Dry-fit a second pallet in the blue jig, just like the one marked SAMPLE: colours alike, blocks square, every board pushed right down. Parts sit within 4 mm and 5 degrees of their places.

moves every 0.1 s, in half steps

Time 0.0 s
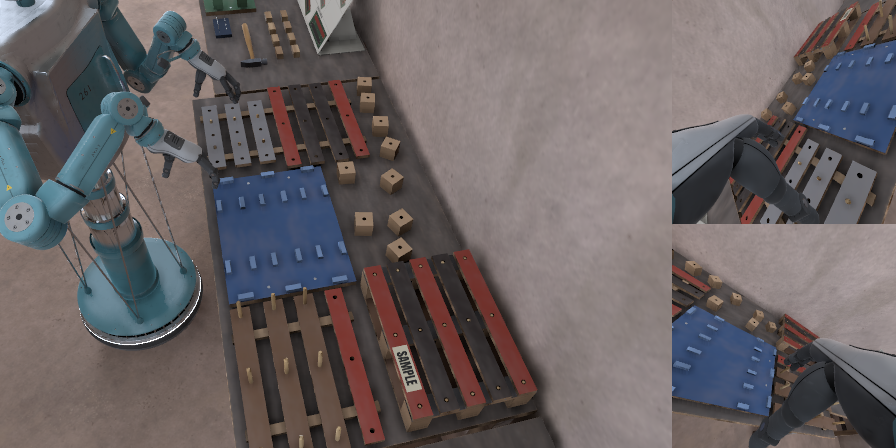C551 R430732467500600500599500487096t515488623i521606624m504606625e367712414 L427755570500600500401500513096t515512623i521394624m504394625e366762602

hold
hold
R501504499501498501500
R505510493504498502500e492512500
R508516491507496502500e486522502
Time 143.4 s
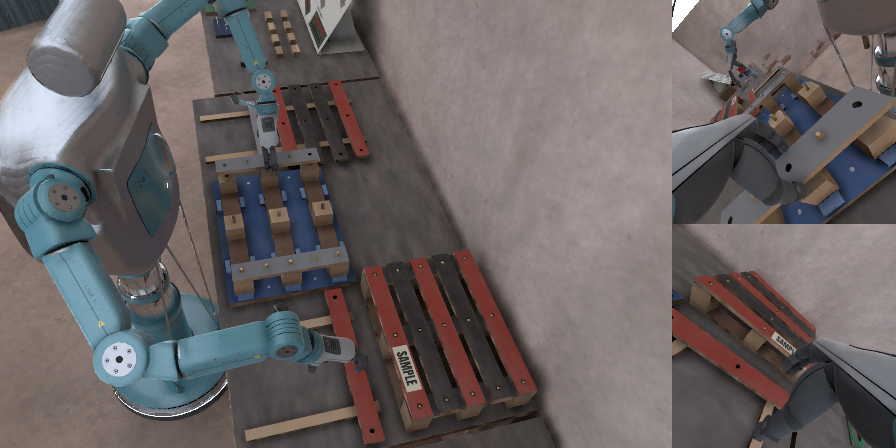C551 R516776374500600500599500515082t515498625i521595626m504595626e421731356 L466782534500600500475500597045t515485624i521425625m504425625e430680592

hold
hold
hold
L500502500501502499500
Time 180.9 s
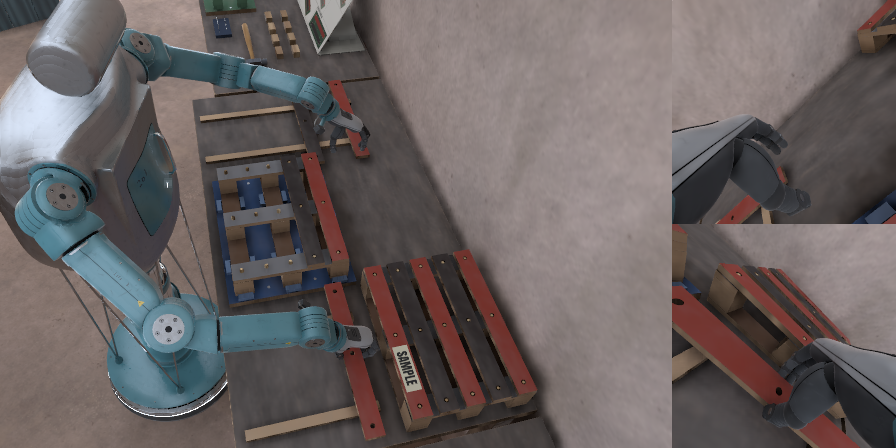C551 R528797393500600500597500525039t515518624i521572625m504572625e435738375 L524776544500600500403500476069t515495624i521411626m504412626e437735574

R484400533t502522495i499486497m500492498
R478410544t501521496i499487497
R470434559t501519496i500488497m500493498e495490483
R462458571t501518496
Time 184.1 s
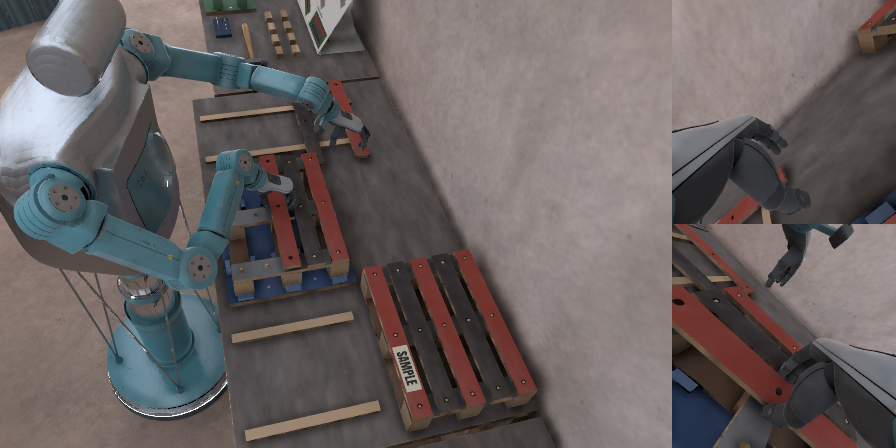C551 R477783492499600501597500525040t515517624i521572626m504572625e435750416 L524776544500600500403500476069t515495624i521411626m504412626e437735574

R500512500
R500510500
R500510500
R499510499
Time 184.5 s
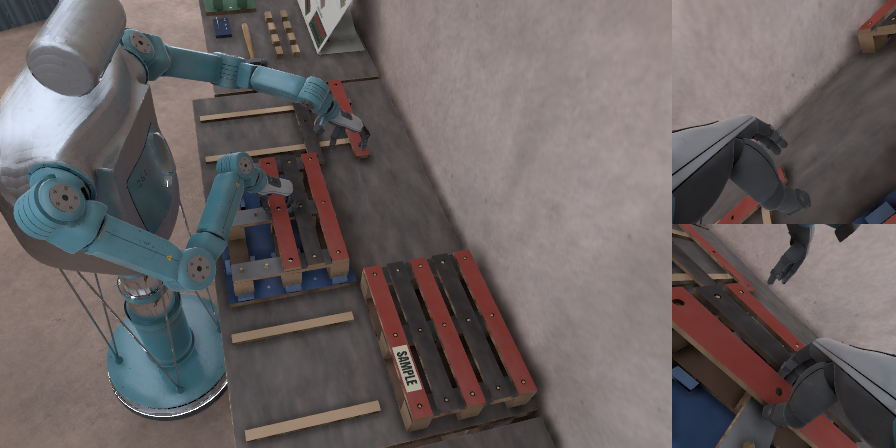C551 R477786492500600501597500525040t515517625i521572626m504572625e435751415 L524776544500600500403500476069t515495624i521411626m504412626e437735574

hold
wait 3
Rt500510499i499494499m501497499
R501500501t500501500i500499500m500499500
R501498501501500501500t500499500i500501500m500501500
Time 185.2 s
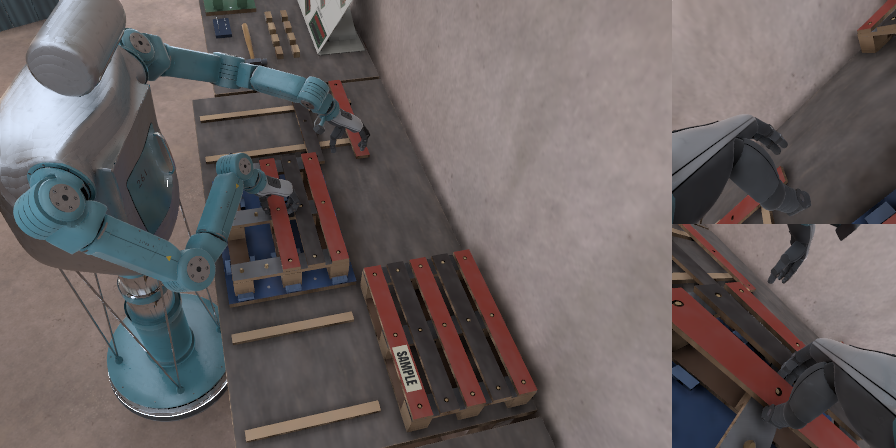C551 R477786492500600501597500525042t515516625i521572626m504572625e434751415 L524776544500600500403500476069t515495624i521411626m504412626e437735574

R500496500t500499500i500502500m500502500
R500488500t500499500i500502500m500503500
R500478500t500498500i500503500m500503500
R500468494t500493500i500509500m500508500
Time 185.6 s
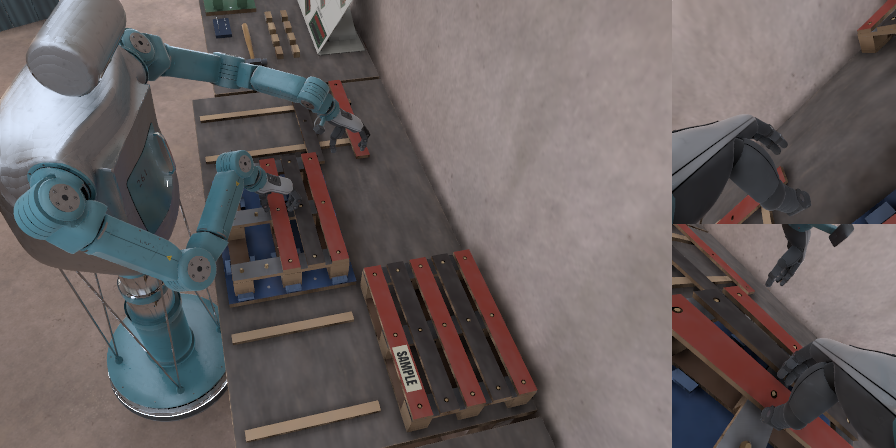C551 R477783492499600501597500525047t515514625i521576626m504576625e435750415 L524776544500600500403500476069t515495624i521411626m504412626e437735574

R499464484t500489500i500513500m500513500
R500466455t500492500i500512500m500512500
R501474426e504496432
R500486404
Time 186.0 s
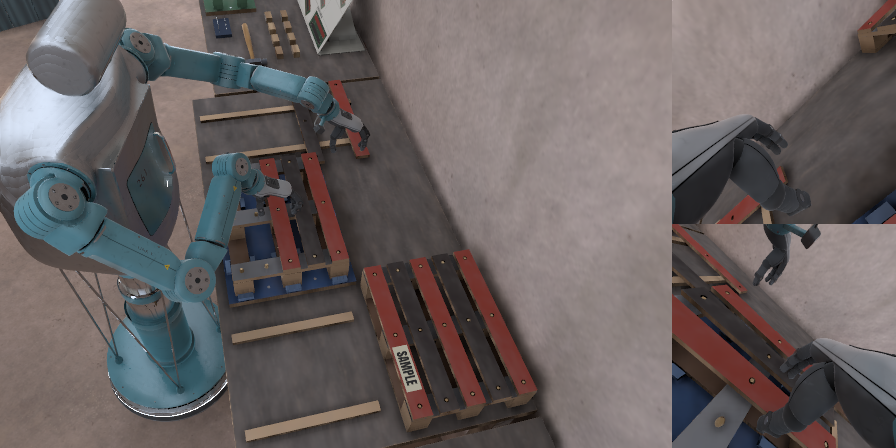C551 R477777483499600501597500525068t515505625i521589626m504588625e436749408 L524776544500600500403500476069t515495624i521411626m504412626e437735574

R500494395
R499498394
R501500392
R501500392e469484399
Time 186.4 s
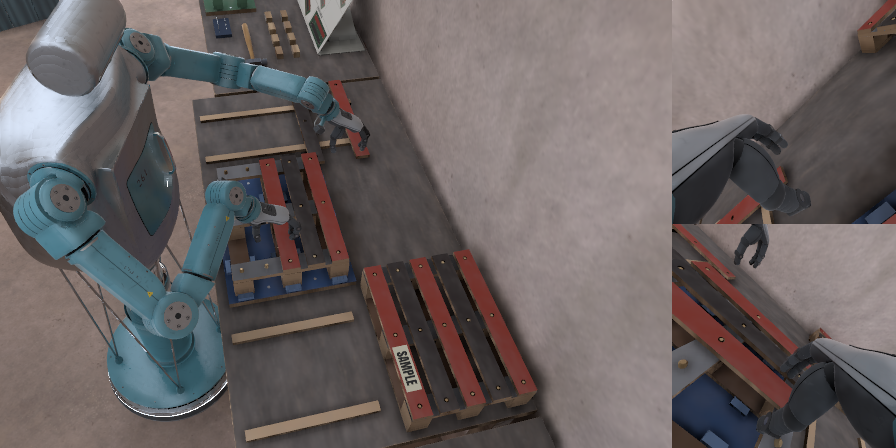C551 R477776458500600501597500525070t515504625i521589626m504589625e431749387 L524776544500600500403500476069t515495624i521411626m504412626e437735574

R501500392e465476400
R501500392e457472404
R501500392e450468408
R499500391e447462411
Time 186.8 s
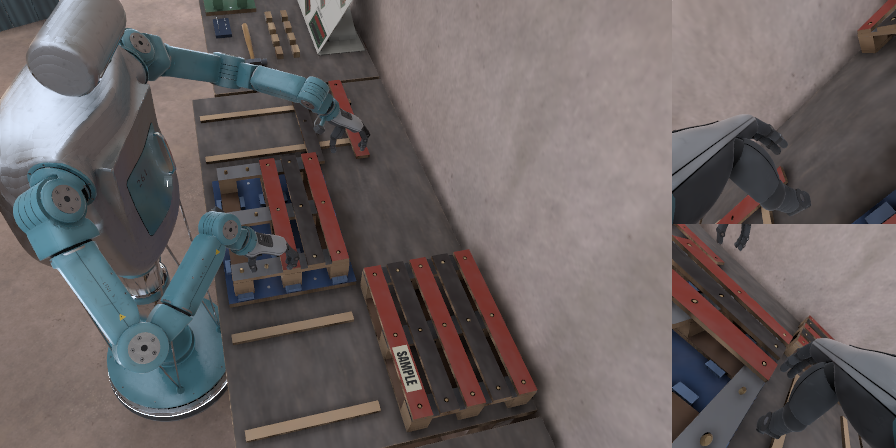C551 R477776435499600501597500525070t515504625i521589626m504589625e422743366 L524776544500600500403500476069t515495624i521411626m504412626e437735574

R499500391499500499500e444454416
R501500392e442448423
R501500392e439442431
R499500394e441434437
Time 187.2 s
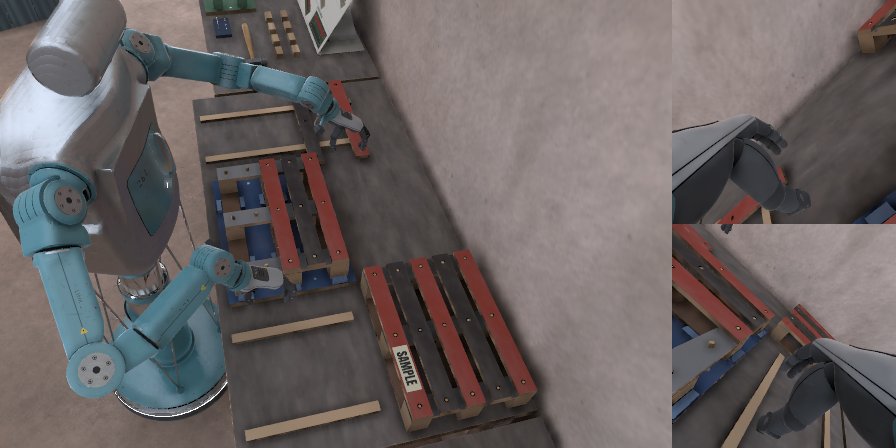C551 R477776412500600501597500526070t515504625i521589626m504589625e409733350 L524776544500600500403500476069t515495624i521411626m504412626e437736574

R499500394e444432446
R500500395
R500500401
R500500419
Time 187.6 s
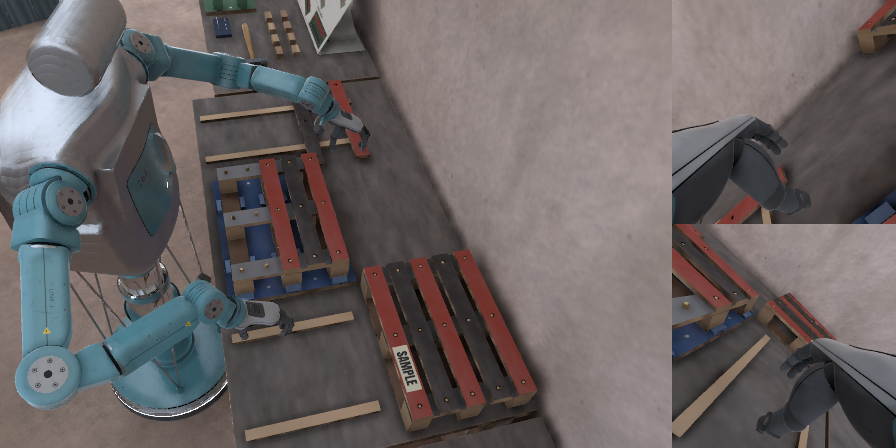C551 R476776391500600501597500525070t515504625i521589626m504589625e397719340 L524776544500600500403500476069t515495624i521411626m504412626e437736574

R502500445
R500500473
R500500492
hold
hold
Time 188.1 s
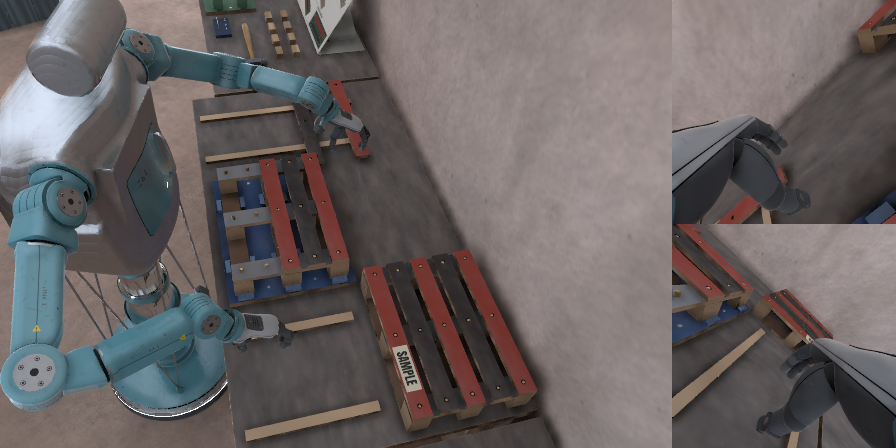C551 R476776386500600501597500525070t515504625i521589626m504589625e394714338 L524776544500600500403500476069t515495624i521411626m504412626e437736574

R500500500 B499502498
B494508493
L499500501 B488516486
B482525479
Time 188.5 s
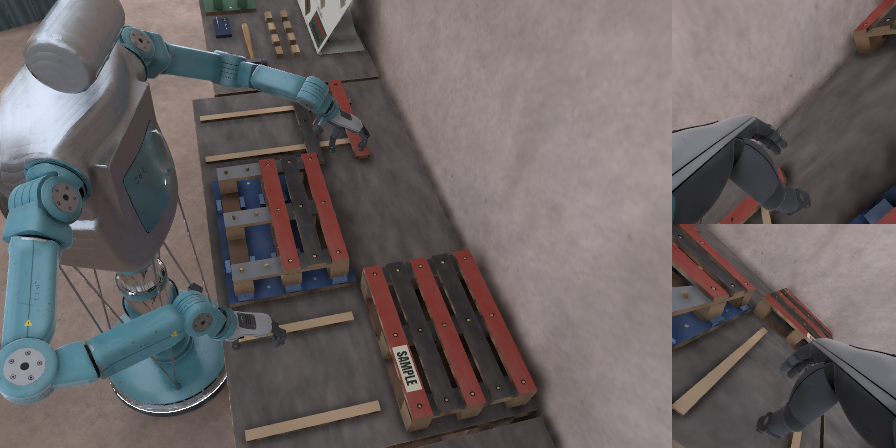C551 R471776387500600501597500523070t515504625i521589626m504589625e389714341 L523776544499600500402500479069t515495624i521411626m504412626e437736576

B477533473
B472540467
B468546462
B465550458
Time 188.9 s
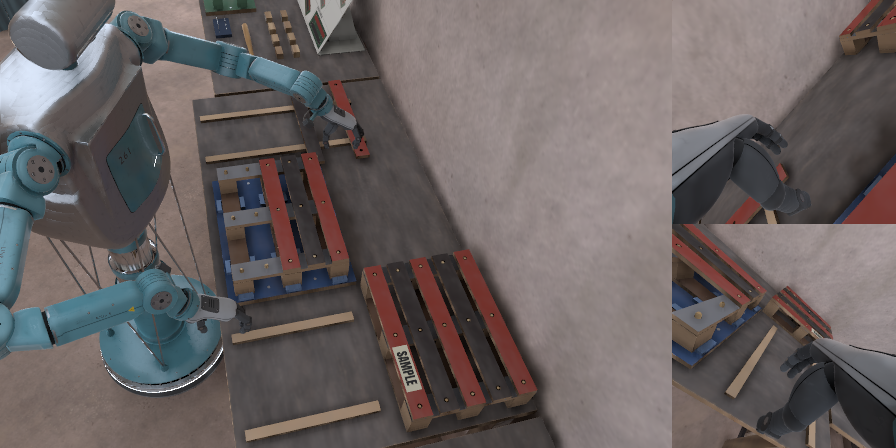C551 R450776397500600501599500512070t515504625i521589626m504589625e366714358 L519776547499600500401500490069t515495624i521411626m504412626e436736587

B464553455
B463555453
B462555453
B463554455
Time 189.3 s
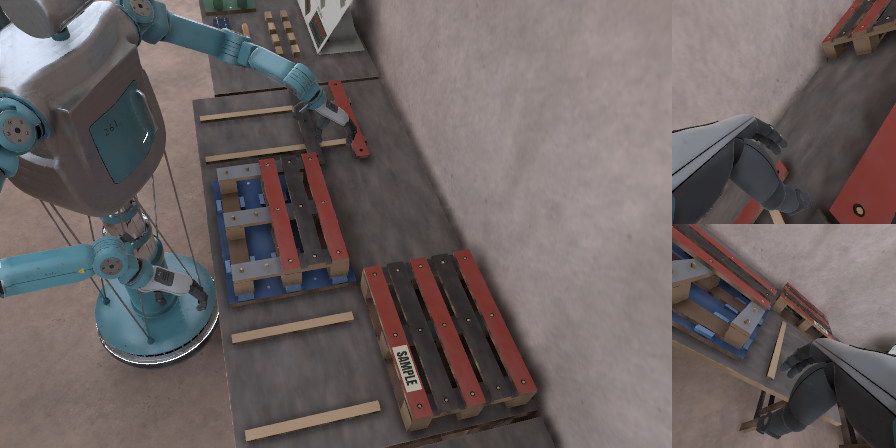C551 R424776413500600501600500498070t515504625i521589626m504589625e336714385 L513776552500600500400500504069t515495624i521411626m504412626e437736602

B465551457
B468547460
B471542465
B475535470
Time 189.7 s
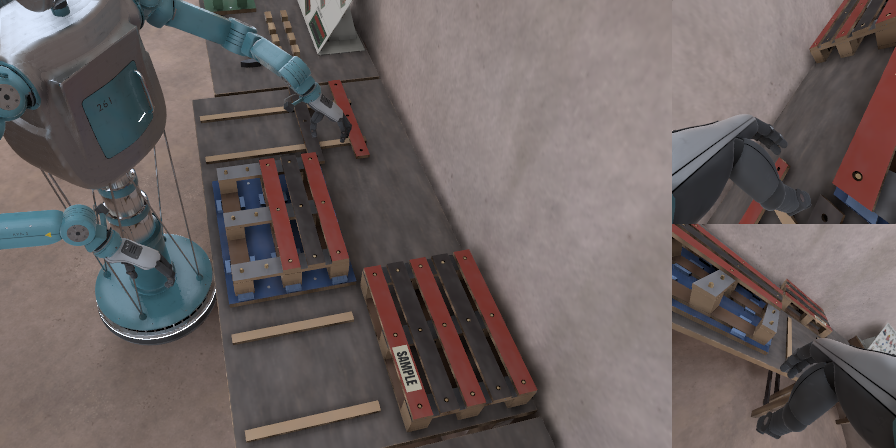C551 R407776427501600501599500488070t515504625i521589626m504589625e313714412 L510776556500600500401500514069t515495624i521411626m504412626e440736616

B480528476
B486520483
B492511491
hold
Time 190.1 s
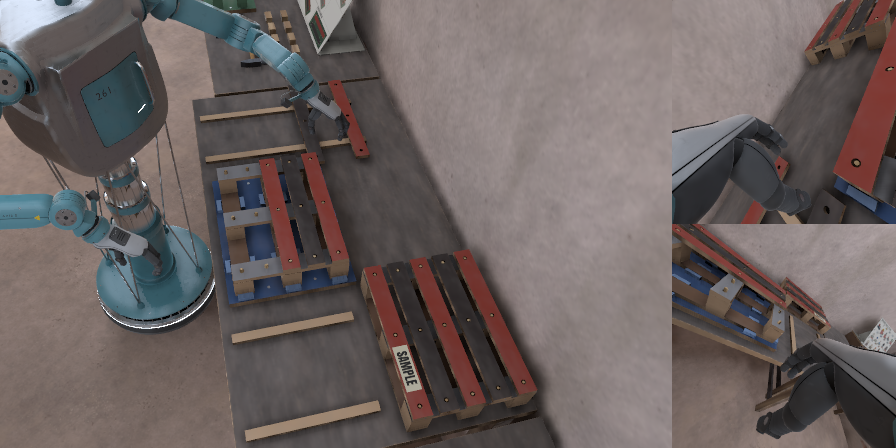C551 R398776435501600500598500482070t515504625i521589626m504589625e304714426 L508776558500600500402500520069t515495624i521411626m504412626e442736622

hold
L492508518500494500500 B500500500
L485518546500488500500
L474526576500482500500
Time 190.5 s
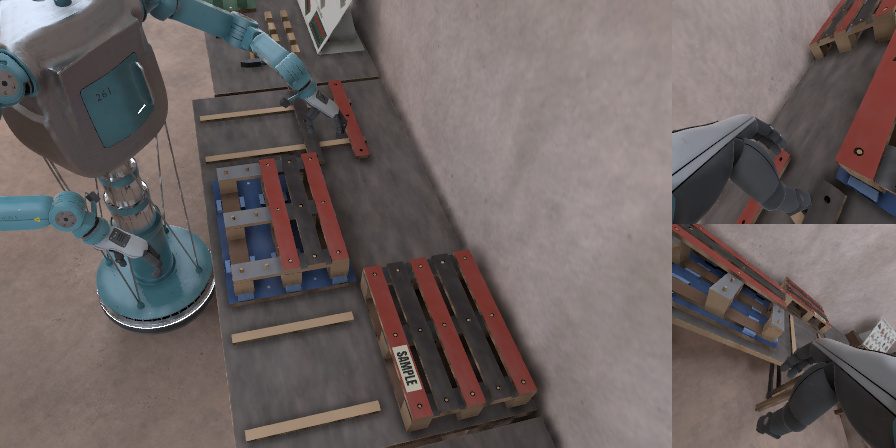C551 R398776435500600501598500482070t515504625i521589626m504589625e304714426 L506778564500600500401500514069t515495624i521411626m504412626e440736625

L469532592500478500500
L466536597500476500500
L465538599500476500500
L464538601500476500500
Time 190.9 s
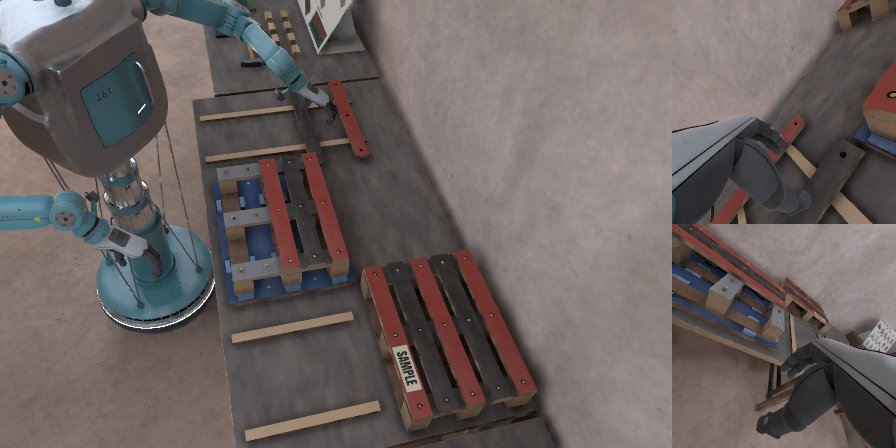C551 R398776435500600501598500482070t515504625i521589626m504589625e304714426 L499786585500600500400500497069t515495624i521411626m504412626e432736641

L464538601500474500500
L466540597501474501500
L468540590501478501500e469466552
L478540568500484500500
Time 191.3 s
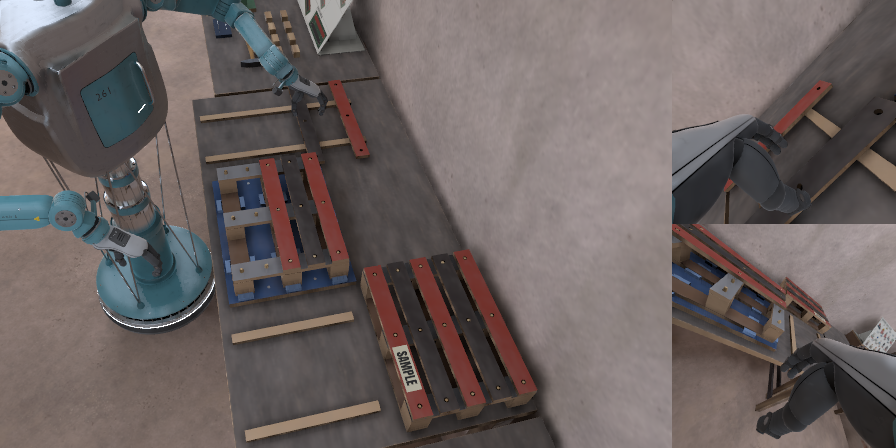C551 R398776435500600501598500482070t515504625i521589626m504589625e304714426 L493794605500600500402500480069t515495624i521411626m504412626e423730654

L485536540500490500500
L493524517
hold
hold
hold
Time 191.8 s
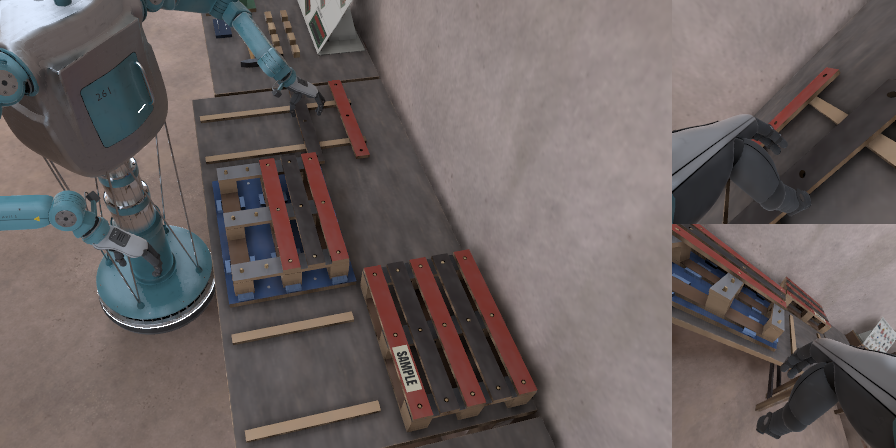C551 R398776435500600501598500482070t515504625i521589626m504589625e304714426 L491798608500600500403500477069t515495624i521411626m504412626e421729657

L500526500t500492501i500504500m500506500
L499550499503498500500t500487501i500509500m500511500
L499546499t500487500i500510499m500512499
L500522500t500490500i500511500m500513500
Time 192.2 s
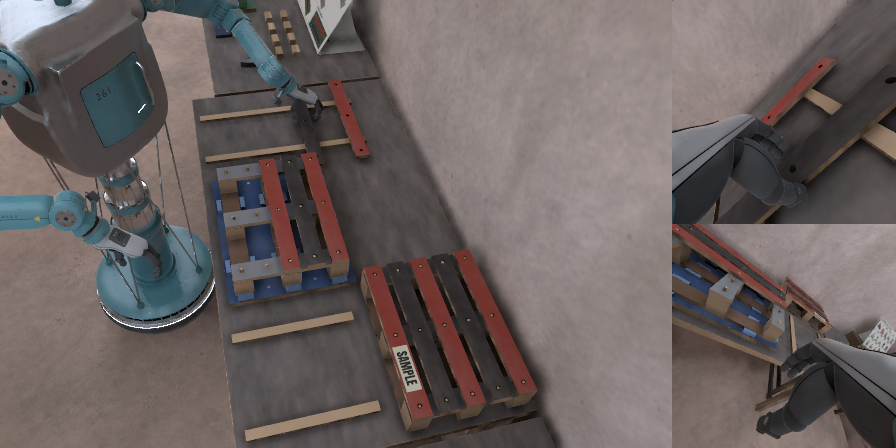C551 R398776435500600501598500482070t515504625i521589626m504589625e304714426 L491805608500600501403500476050t515485625i521419626m504421626e421734654

L500508500t500503500i500511500m500506500
Li500505500m500500499
Lt500500499i500501500m500502499
Lt501487498i500505499m500505499
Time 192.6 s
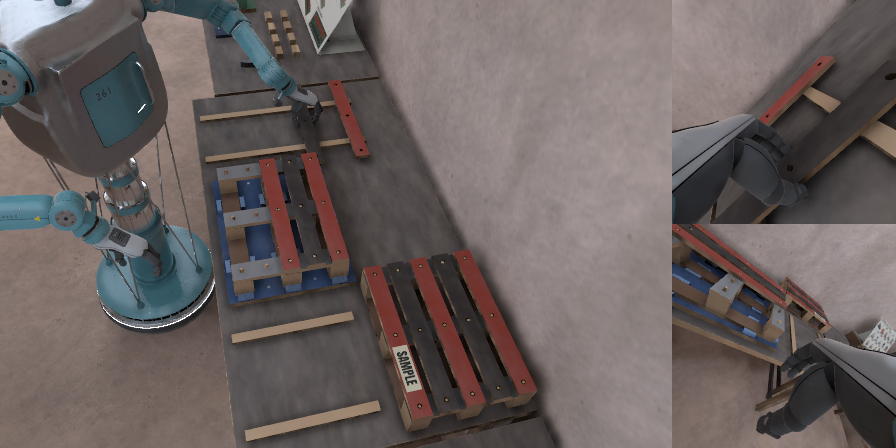C551 R398776435500600501598500482070t515504625i521589626m504589625e304714426 L491806608500600501403500476045t515486625i521427625m504426625e421735654

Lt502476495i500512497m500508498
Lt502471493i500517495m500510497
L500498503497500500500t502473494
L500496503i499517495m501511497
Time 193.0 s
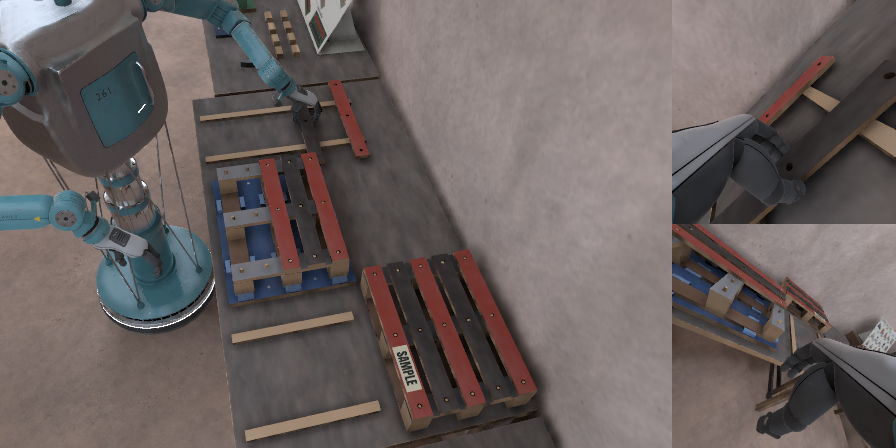C551 R398776435500600501598500482070t515504625i521589626m504589625e304714426 L491807608500600501403500476039t515482624i521428625m504428625e420734654

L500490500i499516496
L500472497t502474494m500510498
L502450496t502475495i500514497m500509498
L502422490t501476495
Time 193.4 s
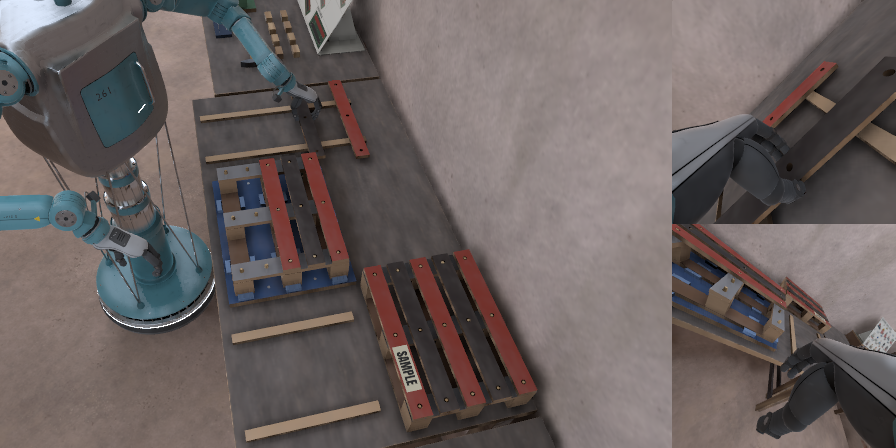C551 R398776435500600501598500482070t515504625i521589626m504589625e304714426 L491801608500600500403500476039t515482624i521428625m504428625e421732656

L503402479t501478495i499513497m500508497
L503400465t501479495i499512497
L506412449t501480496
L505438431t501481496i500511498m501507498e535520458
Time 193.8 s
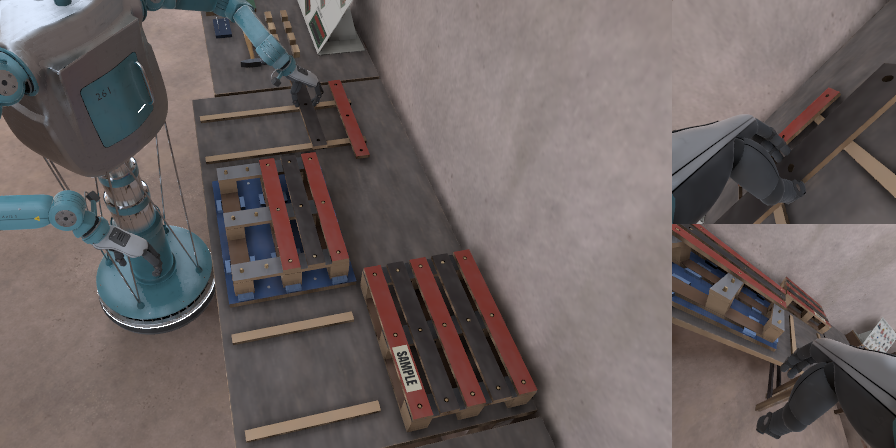C551 R398776435500600501598500482070t515504625i521589626m504589625e304714426 L492781601500600500403500476028t515475623i521433624m504431624e425727655

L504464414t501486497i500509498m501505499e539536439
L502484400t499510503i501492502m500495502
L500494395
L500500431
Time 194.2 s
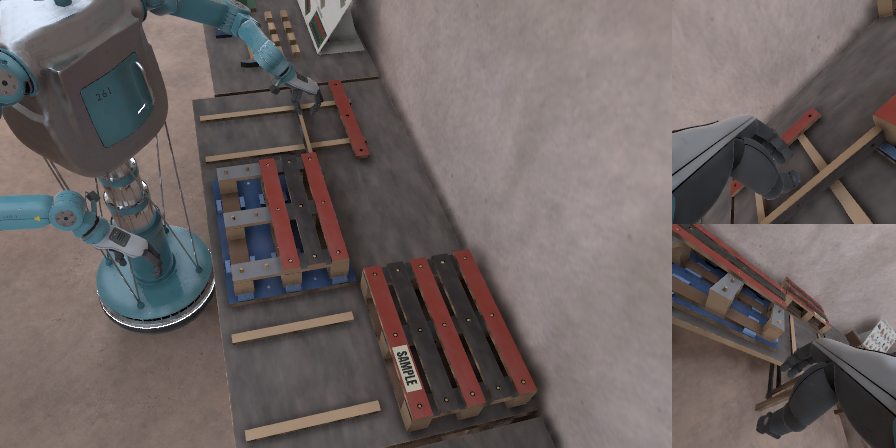C551 R398776435500600501598500482070t515504625i521589626m504589625e304714426 L492776584500600500403500476020t516469623i521435624m504433624e433736639

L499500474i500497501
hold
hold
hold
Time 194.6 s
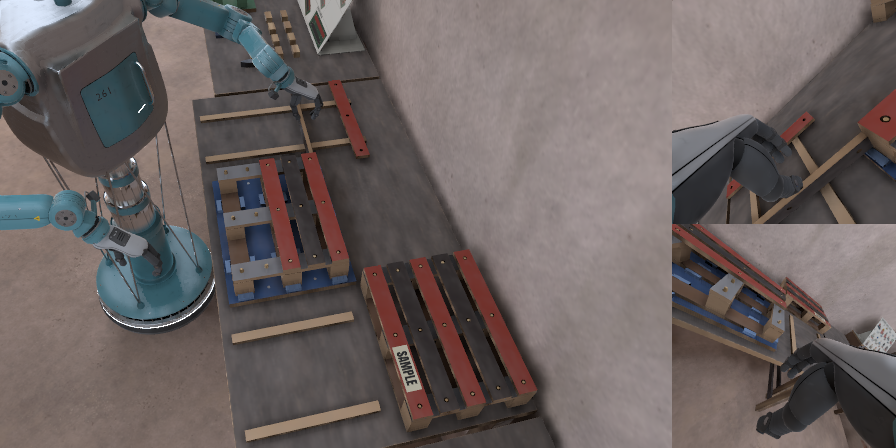C551 R398776435500600501598500482070t515504625i521589626m504589625e304714426 L492776578500600500403500476031t515476624i521430625m504430625e434738637

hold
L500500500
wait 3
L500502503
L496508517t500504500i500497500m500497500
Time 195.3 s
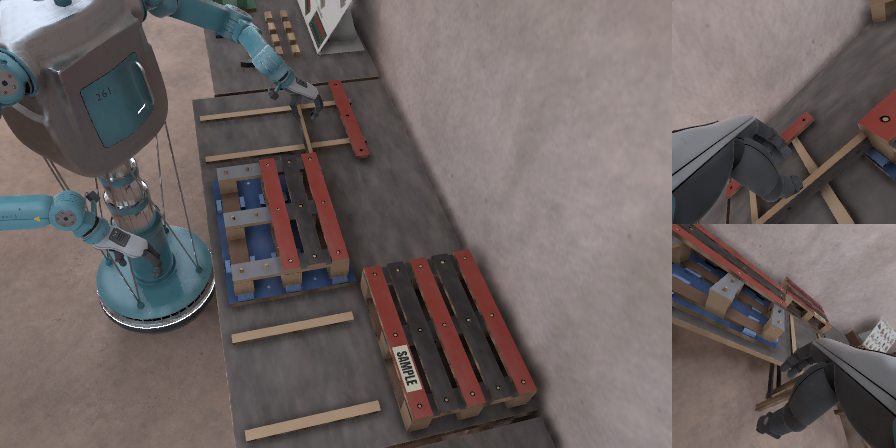C551 R398776435500600501598500482070t515504625i521589626m504589625e304714426 L492776578500600500403500476031t515476624i521430625m504430625e433738637

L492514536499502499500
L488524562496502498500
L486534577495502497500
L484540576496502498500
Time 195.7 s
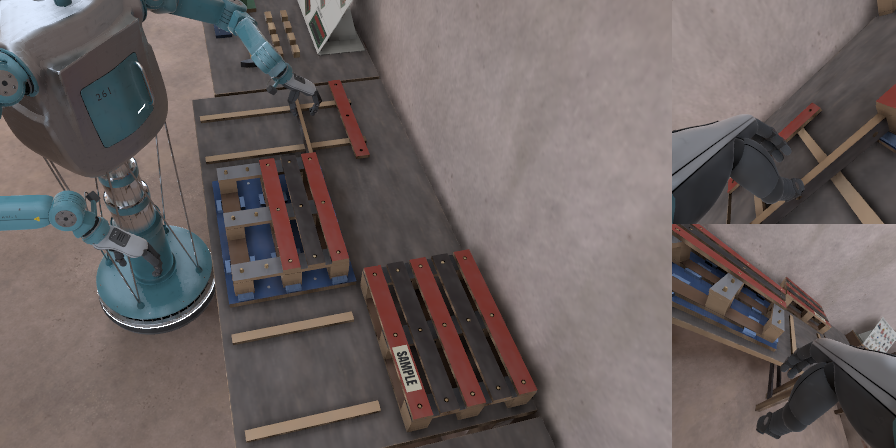C551 R398776435500600501598500482070t515504625i521589626m504589625e304714426 L490780587501600498403500477038t515480624i521427625m504427625e427734648

L486542563496502498500
L491540541496502498500
L496536520
L498524507
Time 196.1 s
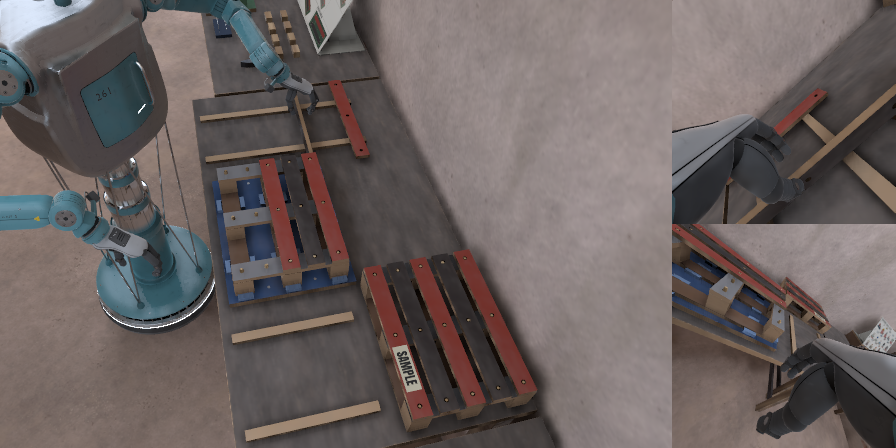C551 R398776435500600501598500482070t515504625i521589626m504589625e304714426 L488790599502600495402501479038t515480624i521427625m504427625e422729656

hold
hold
hold
L501520499t500494500i500505500m500504500
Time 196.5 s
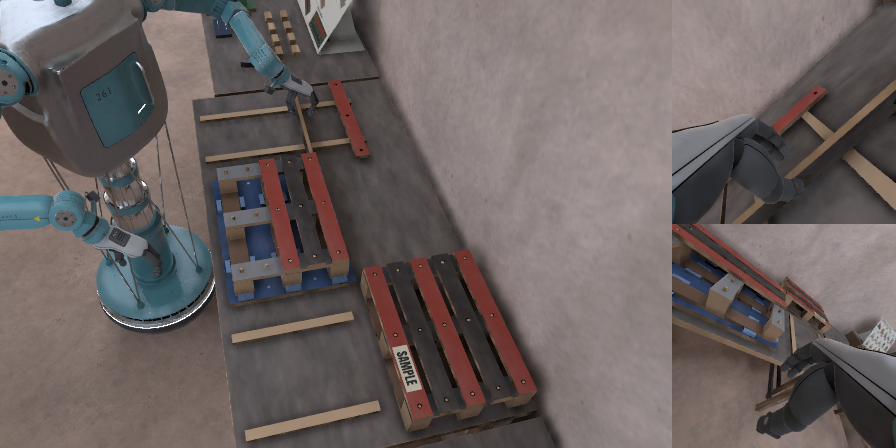C551 R398776435500600501598500482070t515504625i521589626m504589625e304714426 L488791599502600495402501479038t515480624i521427625m504427625e422730656

L503540497
L501542499499500501500i500505500m500504500
L501526499t500496500i500505500m500504500
L500512500t500496500i500505500m500504500
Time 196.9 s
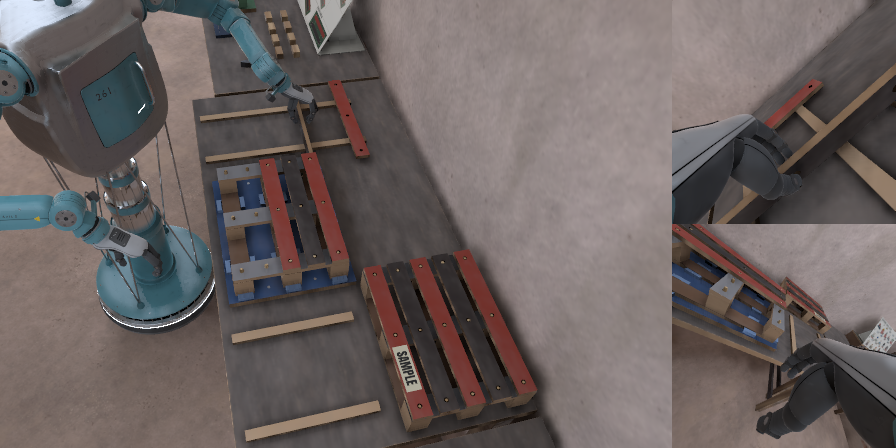C551 R398776435500600501598500482070t515504625i521589626m504589625e304714426 L488798598502600494402500479025t515473624i521434625m504433625e421734654

Lt500496500i500505500m500504500
Lt500496500i500505500m500504500
Lt500496500i500505500m500504500
Lt500496500i500506500m500504500
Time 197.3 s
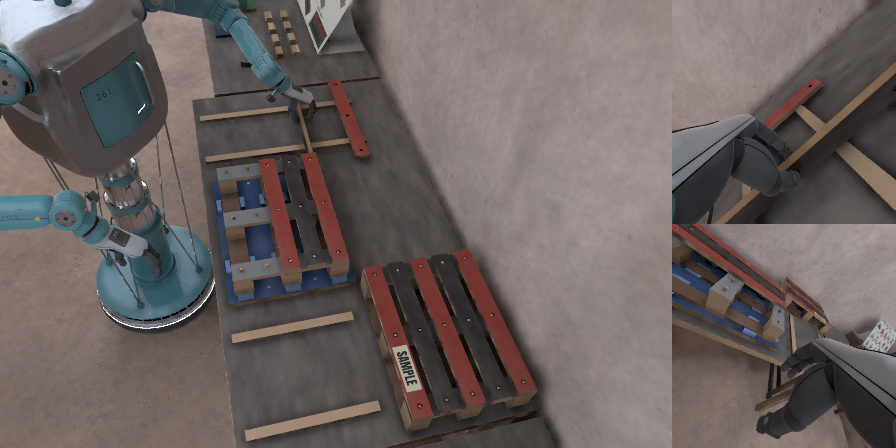C551 R398776435500600501598500482070t515504625i521589626m504589625e304714426 L488798599502600494402500479016t515469624i521439626m504437625e421734654

Lt500496500i500506500m500504500
Lt500496500i500506500m500505500
Lt500501500i500501499m500505500
Lm500505500
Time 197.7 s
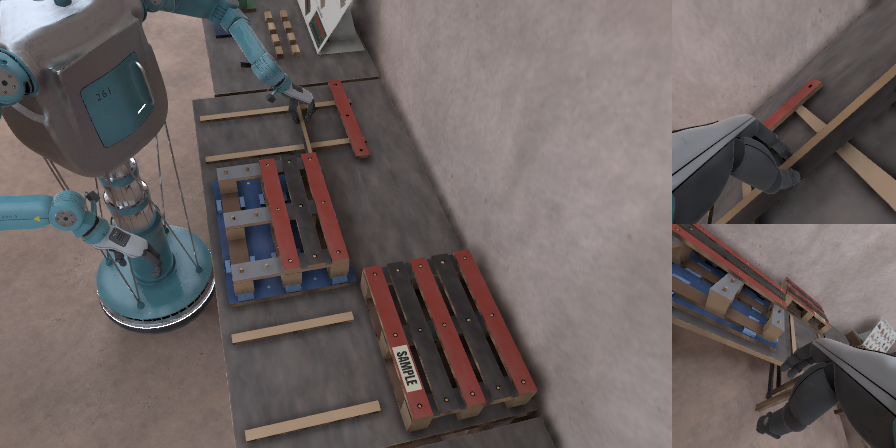C551 R398776435500600501598500482070t515504625i521589626m504589625e304714426 L488798599502600494402500479010t515468625i521443626m504443625e421734654

Lm500505500
Lt501491498i499506499m500501499
Lt502479493i499513496m500503497
Lt503471489i499518493m500506496
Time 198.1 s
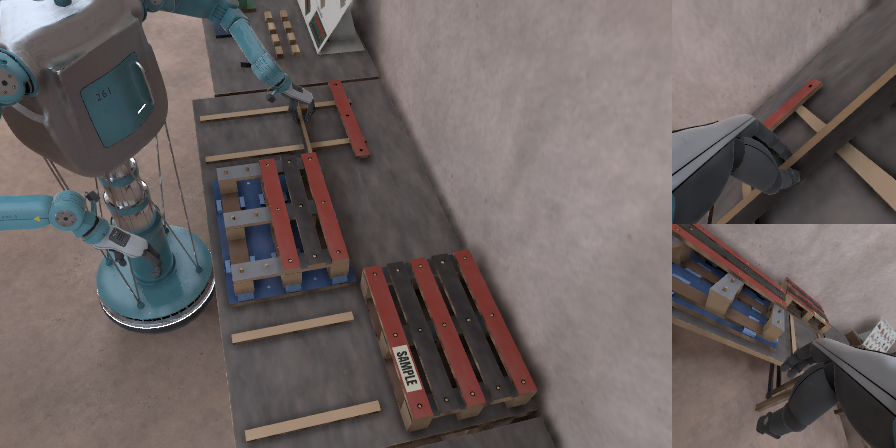C551 R398776435500600501598500482070t515504625i521589626m504589625e304714426 L488798599502600494402500479007t515466624i521445626m504444625e421734654

Lt503472489i499518492m501508496
hold
L498498504
L497494508m500506497
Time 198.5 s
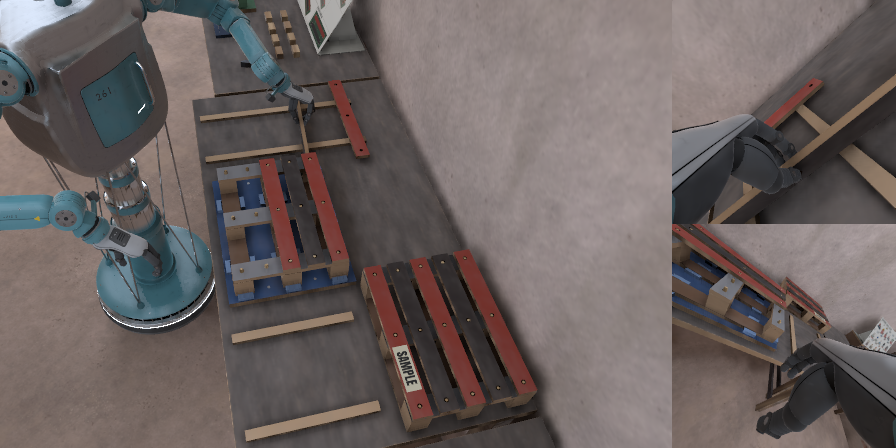C551 R398776435500600501598500482070t515504625i521589626m504589625e304714426 L488798599502600494402500478006t516467625i528448625m505444625e421734654

L495494518501502501500t501471488i491516492
L494494527500502503500
L494494529498500510500t505471488m500510496
L497494527498498518500
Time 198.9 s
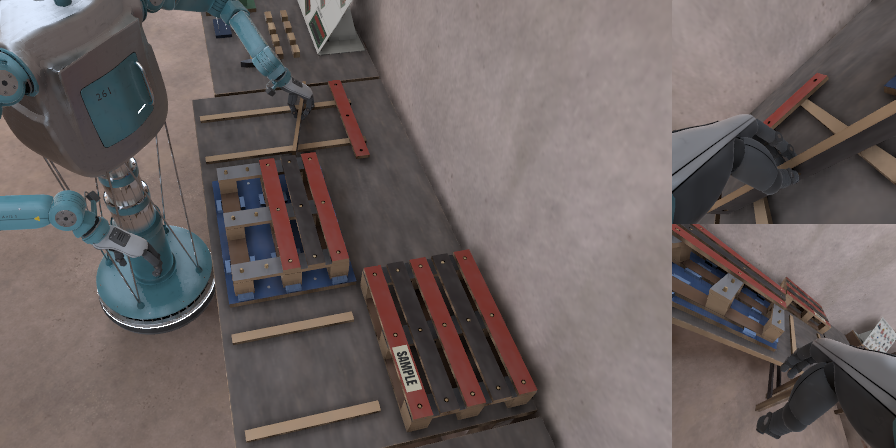C551 R398776435500600501598500482070t515504625i521589626m504589625e304714426 L487797605497600494402495479006t513467624i526448625m505442625e420729658

L497498521497498527500
L499502514497498532500t507471488m500510495
L502502509498498534500
L503504500497498535500
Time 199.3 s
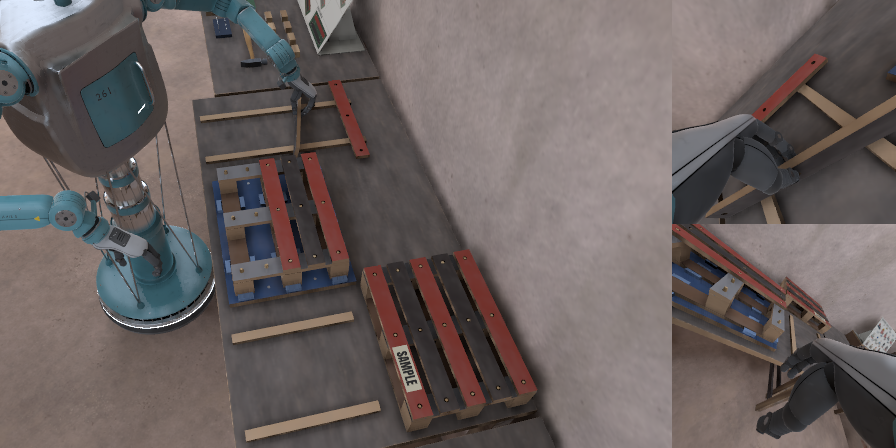C551 R398776435500600501598500482070t515504625i521589626m504589625e304714426 L486797607474596492406473478006t514467625i526448625m504443625e423727657

L503508497495498534500t507471488i494516492
L501510499494500532500
L503510500494500532500
L504512502492500534500t509471488i502516493m500507497
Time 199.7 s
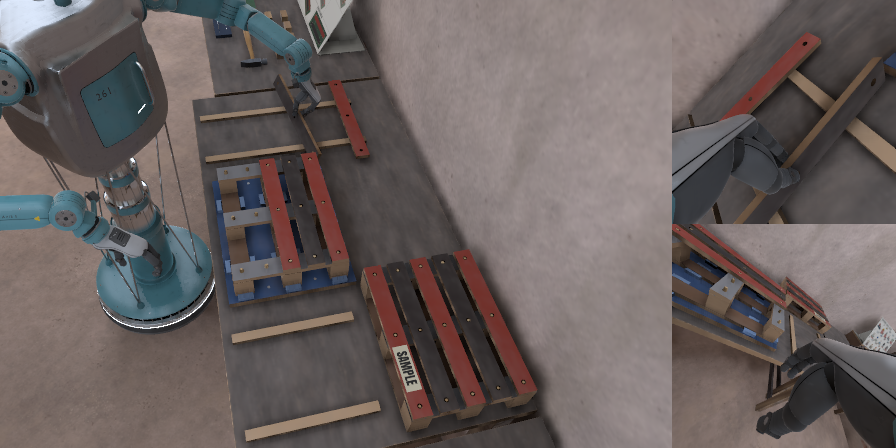C551 R398776435500600501598500482070t515504625i521589626m504589625e304714426 L485799607454588488415453479006t515467625i516445625m504446624e428731650

L507514502491500532500
L507514502493500528500t506471488i503517493m500504498
L506510500496500520500
L503508500498500513500
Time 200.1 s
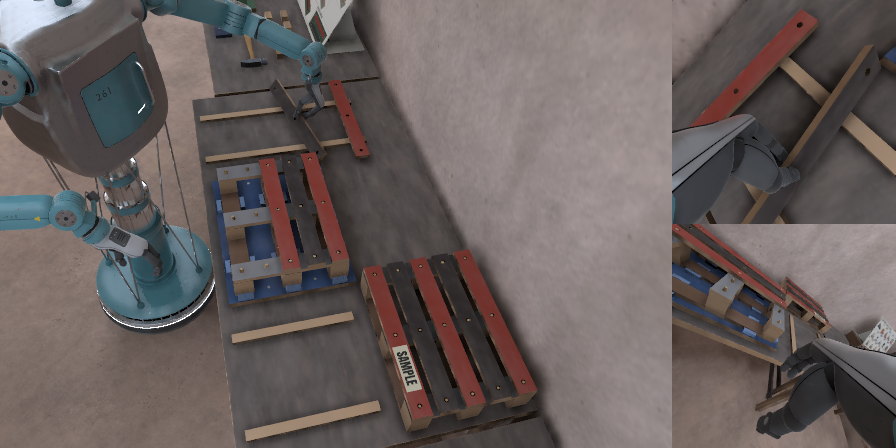C551 R398776435500600501598500482070t515504625i521589626m504589625e304714426 L486801607436575484427434482006t516465624i516444625m504445624e433734641

L503504500t504473488i504519491m501506497
L501502501501500501500
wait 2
L500500500500500500500t502480493i503516494m500504498
Lt501493498i501505498m500502499
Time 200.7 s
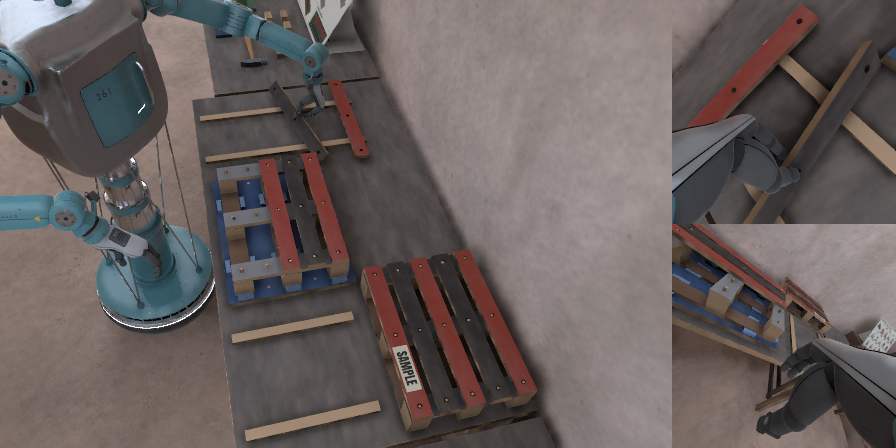C551 R398776435500600501598500482070t515504625i521589626m504589625e304714426 L486802607435575484428433482006t516465624i516444625m505445624e434734639

Lt500501500i499500500m500499500
Lt500501500i499499500m500499500
Lt500501500i499498500m500498500
Lt500501500i499498500m500498500
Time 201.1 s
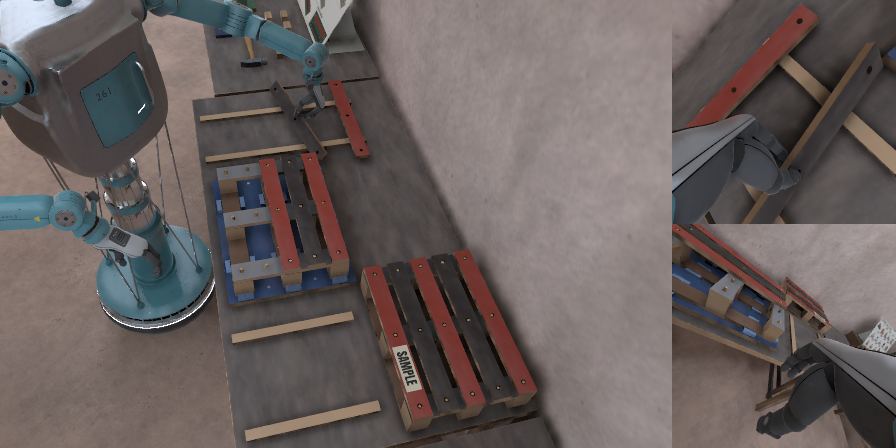C551 R398776435500600501598500482070t515504625i521589626m504589625e304714426 L486802607435574484428433482010t516468625i516442625m504443625e434734639

Lt500505500i500494500m500494500
Lt500510500i500489500m500492500
Lt500514500i502487500m500487501
Lt500516500i504486500m500484501
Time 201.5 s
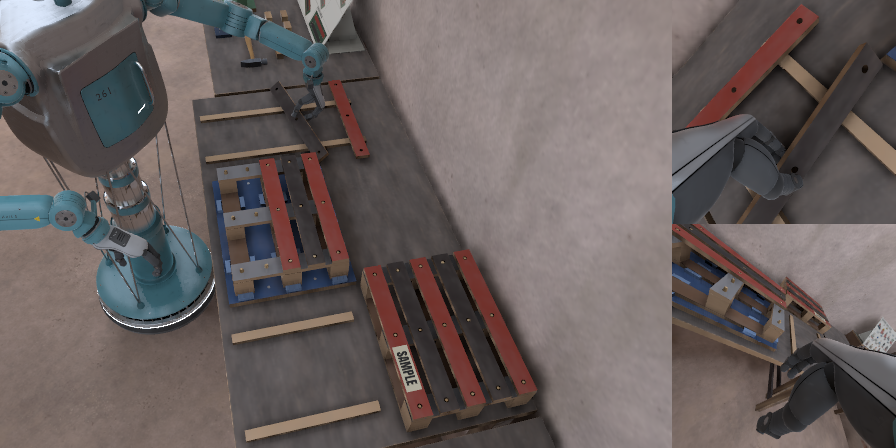C551 R398776435500600501598500482070t515504625i521589626m504589625e304714426 L486802607435574484428433482029t516477625i516432625m504433625e434734639

Lt500517499i503483500m500482500
Lt500514500i503482500m500484500
Li503484499
Li503490499m500495500
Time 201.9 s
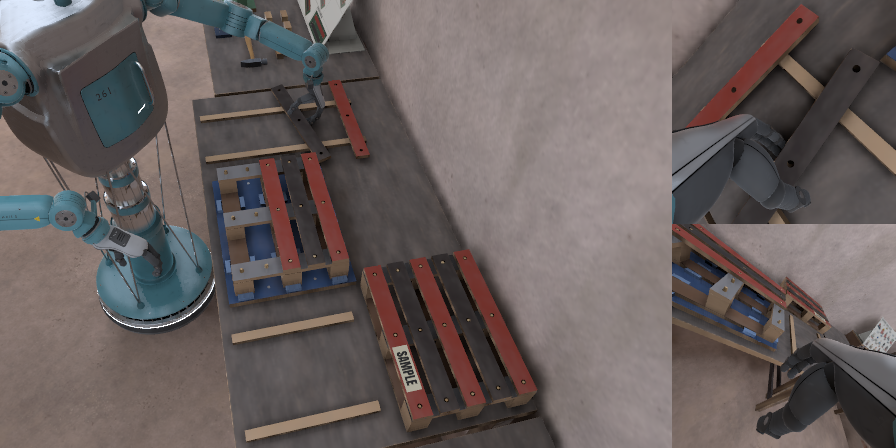C551 R398776435500600501598500482070t515504625i521589626m504589625e304714426 L486802607435574484428433482068t516494625i521410625m504413626e434734639

Li502497500
Li500503501
Li499505501
Li499504500
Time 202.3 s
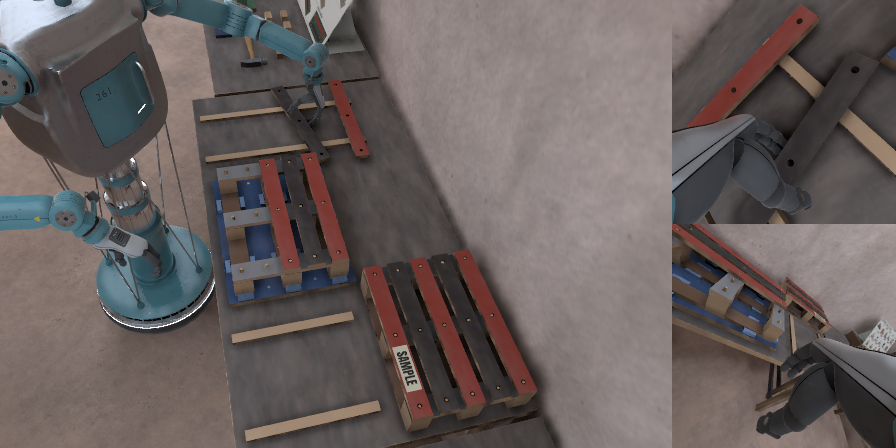C551 R398776435500600501598500482070t515504625i521589626m504589625e304714426 L486802607435574484428433482071t515496625i522408626m504412626e434734639

hold
Li499502500
L500498500i500501500
L503496500
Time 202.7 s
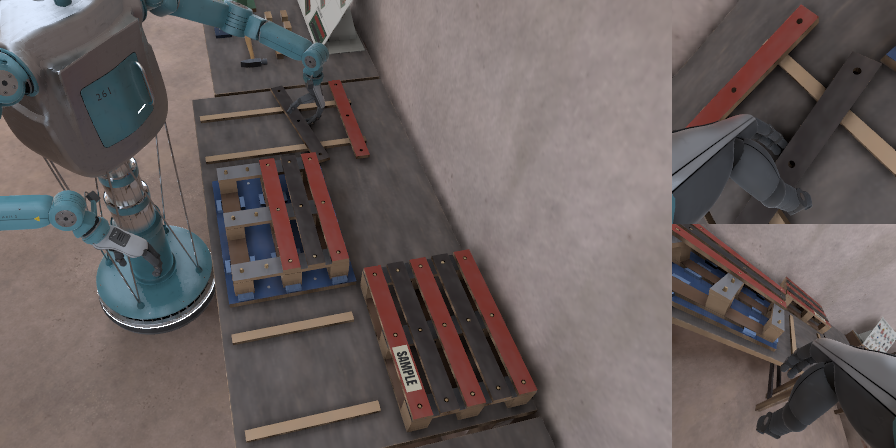C551 R398776435500600501598500482070t515504625i521589626m504589625e304714426 L486802607435574484428433482069t515496625i521411626m504411626e434734639

L507494502
L511490506
L515486508
L518484508
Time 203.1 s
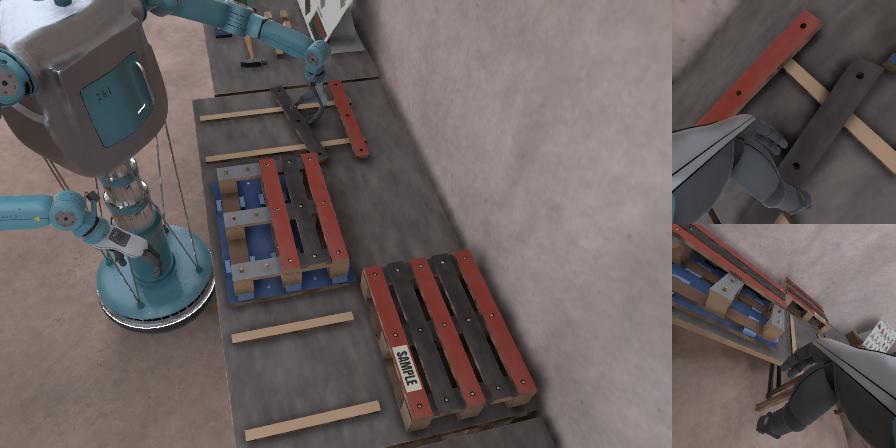C551 R398776435500600501598500482070t515504625i521589626m504589625e304714426 L488800608435574484428433482069t515496625i521412625m504411626e435733638

L518484508
L508486506505496488500
L497486500510492475500
L487488498513490470500
